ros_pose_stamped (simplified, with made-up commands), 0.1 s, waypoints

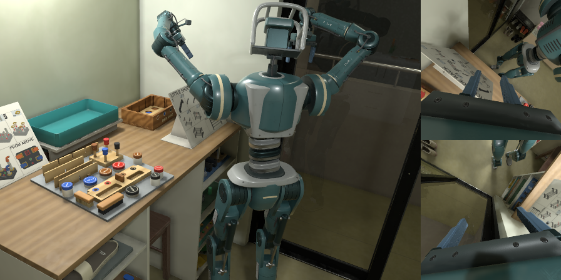R 319 -267 472, 0 0 -100, 0 100 0, 110. L 501 227 443, -26 -57 -78, -96 24 15, 44. Base. Camera -1299 623 869, 87 -26 -43, -25 -97 7
right_pose: {position: {x: 0.3186, y: -0.2673, z: 0.4717}, orientation: {x: 0.000, y: 1.000, z: 0.001, w: 0.000}}
right_gripper: {position: 0.1100}
left_pose: {position: {x: 0.5012, y: 0.2271, z: 0.4429}, orientation: {x: 0.598, y: -0.729, z: 0.145, w: 0.300}}
left_gripper: {position: 0.0435}
base: {forward: 0.0000, left: 0.0000, turn_left: 0.000}

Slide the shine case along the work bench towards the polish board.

right_pose: {position: {x: 0.3186, y: -0.2675, z: 0.4716}, orientation: {x: 0.000, y: 1.000, z: 0.001, w: 0.000}}
left_pose: {position: {x: 0.5029, y: 0.2594, z: 0.4126}, orientation: {x: 0.692, y: -0.614, z: 0.176, w: 0.336}}
base: {forward: 0.0001, left: 0.0000, turn_left: 0.000}
